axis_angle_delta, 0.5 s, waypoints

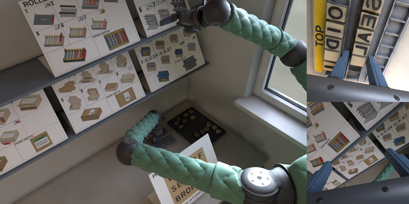R 590 440 945, 69 52 -51, 29 -84 -46, 110. L 812 524 33, 0 0 -100, -91 -41 0, 36. Base. Camera -372 644 1442, 74 -8 -67, -15 -99 -5

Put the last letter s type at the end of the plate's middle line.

right position: -0.1 0.0 0.0
left position: 0.3 -2.5 4.4; rotation: -0.02 0.00 -1.00 9.3
base: 0.0 0.0 0.0
